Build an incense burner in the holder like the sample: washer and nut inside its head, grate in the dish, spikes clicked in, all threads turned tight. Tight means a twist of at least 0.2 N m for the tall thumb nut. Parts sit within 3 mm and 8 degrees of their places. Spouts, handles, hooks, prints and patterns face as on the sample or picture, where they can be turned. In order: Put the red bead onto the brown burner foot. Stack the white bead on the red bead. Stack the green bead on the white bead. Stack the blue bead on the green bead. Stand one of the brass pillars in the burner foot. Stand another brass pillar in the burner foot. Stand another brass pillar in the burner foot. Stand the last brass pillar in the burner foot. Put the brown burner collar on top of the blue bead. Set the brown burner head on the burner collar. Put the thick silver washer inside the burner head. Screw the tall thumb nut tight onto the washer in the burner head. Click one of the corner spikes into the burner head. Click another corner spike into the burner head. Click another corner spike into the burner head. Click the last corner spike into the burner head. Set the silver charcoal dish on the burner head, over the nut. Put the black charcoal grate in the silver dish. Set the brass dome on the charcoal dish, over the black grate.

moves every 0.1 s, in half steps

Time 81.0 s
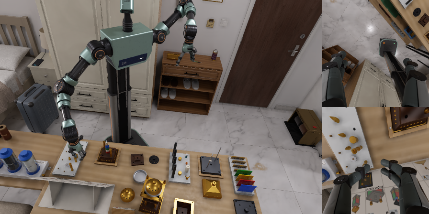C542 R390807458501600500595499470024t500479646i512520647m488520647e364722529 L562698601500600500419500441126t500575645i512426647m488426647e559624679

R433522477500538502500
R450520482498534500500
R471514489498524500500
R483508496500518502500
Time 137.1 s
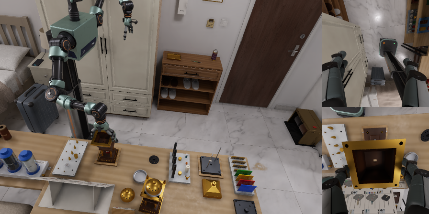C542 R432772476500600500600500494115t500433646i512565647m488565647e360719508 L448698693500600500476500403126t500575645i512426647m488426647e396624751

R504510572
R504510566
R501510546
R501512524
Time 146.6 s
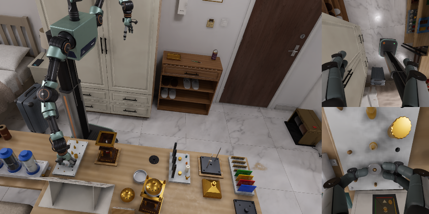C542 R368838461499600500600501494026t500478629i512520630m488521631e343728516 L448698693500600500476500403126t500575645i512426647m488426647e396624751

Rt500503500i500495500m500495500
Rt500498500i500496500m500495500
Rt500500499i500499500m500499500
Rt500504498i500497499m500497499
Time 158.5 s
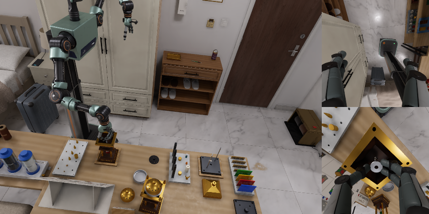C542 R433790487500600500576500566023t500480646i512520647m488520647e360729517 L448698694500600500476500403126t500575645i512426647m488426647e396624751

R491526505
R494520503
R496518502
R498516500
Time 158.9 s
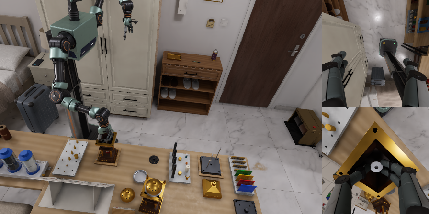C542 R433794487500600500576500566023t500480646i512520647m488520648e360731519 L448698693500600500475500403126t500575645i512426647m488426647e396624752

R498514500502500498500
R498510500505500493500
R496508500505500493500
R496504498504500496500
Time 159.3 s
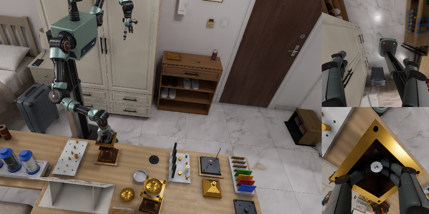C542 R433797487503600503575495565023t500481646i512520647m488520648e359731519 L448698693500600500476500403126t500575645i512426647m488426647e396624751

hold
hold
hold
Rt500502499i500498499m500498499
R498496502t500501500i500500501m500500501
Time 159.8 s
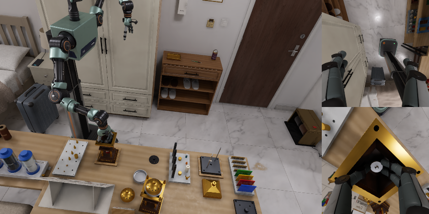C542 R433797487504600503575495565023t500481646i512520647m488520648e359731519 L448698694500600500476500403126t500575645i512426647m488426647e396624751

Rt500498500i500502500m500502500
Rt500497500i500503500m500503500
R498498500t500497499i500503499m500503499
Rt500497500i500501500
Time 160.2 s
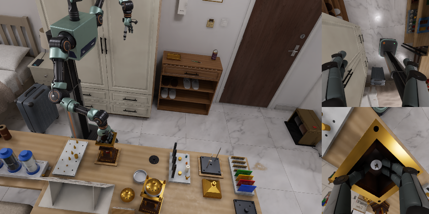C542 R433797487504600503575495565028t500478646i512523647m488523648e358731519 L448698693500600500476500403126t500575645i512426647m488426647e396624751

R498494500t500497500i500502500m500502500
R498480500t500497500i500502500m500502500
R496464500
R494452499
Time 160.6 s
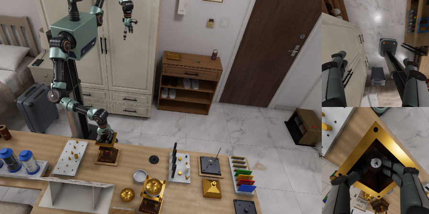C542 R433793487504600503575495565034t500474646i512525647m488525647e357730517 L448698693500600500476500403126t500575645i512426647m488426647e396624751

R492446497500498500500m500500499
R479456496500490500500
R461472492500484500500
R436478485498478500500
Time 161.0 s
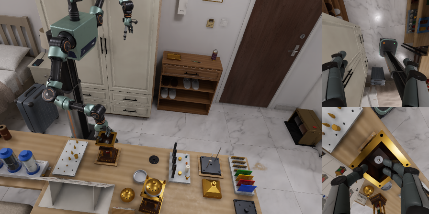C542 R428784486504600503571495570034t500474646i512525647m488525647e351724511 L448698694500600500475500403126t500575645i512426647m488426647e396624751

R413480480498474502500
R403492481498472502500
R408510484498472500500
R420540491500472500500
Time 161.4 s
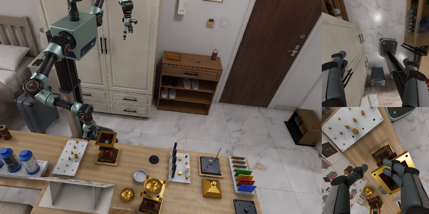C542 R409784482502600502556497583034t500474646i512525647m488525646e335701500 L448698693500600500475500403126t500575645i512426647m488426647e396624752

R429566494500472502500
R433584496498474502500
R437588495498478502500
R435590495498480500500
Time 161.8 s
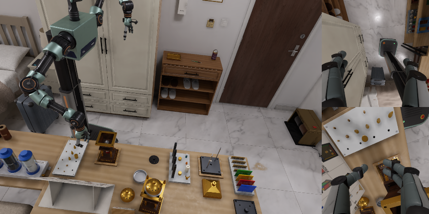C542 R395800480501600502539498592034t500474646i512525647m488525646e329703503 L448698694500600500476500403126t500575645i512426647m488426647e396624751

R433588496498482500500
R433586494498482502500
R441576495498482500500
R455558497498484500500
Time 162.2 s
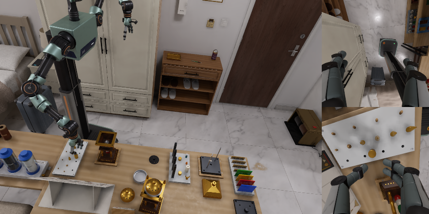C542 R382819479500600501526499597034t500474646i512525647m488525646e325715511 L448698693500600500476500403126t500575645i512426647m488426647e396624751

R472536497498486500500
R488516499498492500500
hold
hold
